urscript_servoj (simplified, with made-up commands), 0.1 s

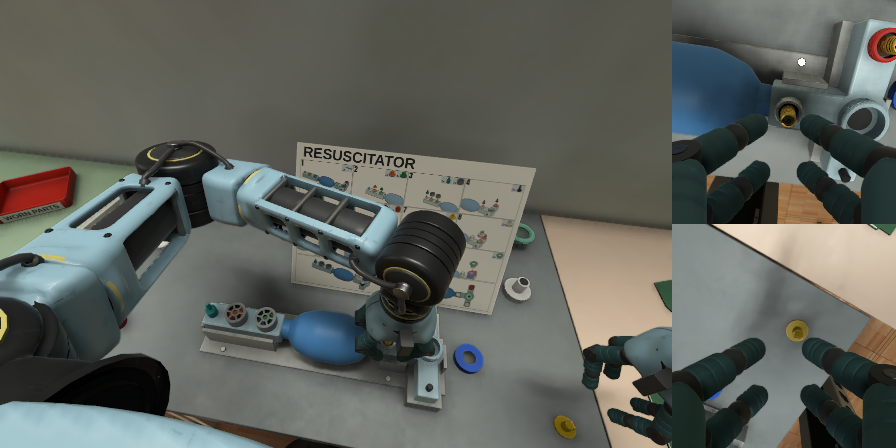R joints 108 73 -114 132 -91 81 15, 359 -251 132, 0 0 -100, -72 -69 0, 23, tips 19 -20 131, 19 20 131, -19 20 131, -19 -20 131. L joints 72 27 -84 126 -105 98 29, 309 30 111, 0 0 -100, 38 -92 0, 20, tips 19 18 131, 19 -18 131, -19 -18 131, -19 17 131. Torso joints 669. Base. Camera 123 30 584, 58 27 -77, 42 -91 0
right: servoj([1.8843, 1.2753, -1.9909, 2.3079, -1.5864, 1.4202, 0.2547])
right: rq_move(202)
right: set_thumb([0.019, -0.020, 0.131])
right: set_index([0.019, 0.020, 0.131])
right: set_middle([-0.019, 0.020, 0.131])
right: set_ring([-0.019, -0.020, 0.131])
left: servoj([1.2497, 0.4665, -1.4639, 2.1906, -1.8300, 1.7058, 0.5124])
left: rq_move(209)
left: set_thumb([0.019, 0.018, 0.131])
left: set_index([0.019, -0.018, 0.131])
left: set_middle([-0.019, -0.018, 0.131])
left: set_ring([-0.019, 0.017, 0.131])
set_torso([0.669])
set_base([0.000, 0.000, 0.0000])

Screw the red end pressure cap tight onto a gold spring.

right: servoj([1.8845, 1.2735, -1.9905, 2.3083, -1.5860, 1.4207, 0.2568])
left: servoj([1.2660, 0.6118, -1.4038, 2.2362, -1.7761, 1.7173, 0.4940])
left: rq_move(204)
left: set_thumb([0.019, 0.021, 0.131])
left: set_index([0.019, -0.021, 0.131])
left: set_middle([-0.019, -0.021, 0.131])
left: set_ring([-0.019, 0.021, 0.131])
set_base([0.000, 0.000, 0.0001])
